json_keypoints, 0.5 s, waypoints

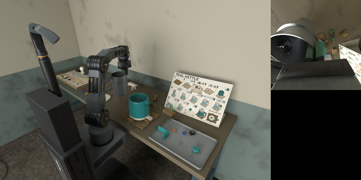R 476 139 287, 0 0 -100, 97 -25 0, 5. Base. Camera -334 -654 736, 67 57 -47, 63 -78 -6
{"arm": {"points": [476.4, 139.2, 406.6, 464.2, 142.5, 286.6, 488.8, 136.3, 286.6]}, "base": [0.0, 0.0, 0.000]}

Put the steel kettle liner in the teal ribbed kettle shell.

{"arm": {"points": [450.0, 27.5, 478.9, 442.9, 35.5, 359.0, 457.1, 21.0, 358.9]}}
